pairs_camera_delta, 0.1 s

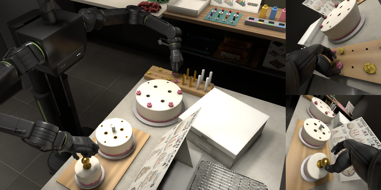R -207 214 896, 2 74 67, 92 -28 29, 44, tips 13 11 104, 20 67 105, 5 68 105, -8 34 56, -18 32 50. L 174 -145 1418, 2 75 67, -14 -66 74, 32, tips 12 -17 104, 20 -62 106, 5 -62 105, -9 -34 55, -18 -33 50. Base. Camera 1811, -2 -74 -67

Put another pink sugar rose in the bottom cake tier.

R: position x=+0 y=+0 z=+0 thumb thumb_x=+0 thumb_y=+0 thumb_z=+0 middle middle_x=+0 middle_y=+0 middle_z=+0 ring ring_x=+0 ring_y=+0 ring_z=+0 little little_x=+0 little_y=+0 little_z=+0 | L: position x=+0 y=+14 z=+13 grip=-8 thumb thumb_x=+0 thumb_y=-4 thumb_z=+1 index index_x=+0 index_y=+6 index_z=+0 middle middle_x=+0 middle_y=+5 middle_z=+0 ring ring_x=+0 ring_y=+0 ring_z=-1 little little_x=+0 little_y=+0 little_z=+0 | base forward=+0 left=+0 turn_left=+0.0
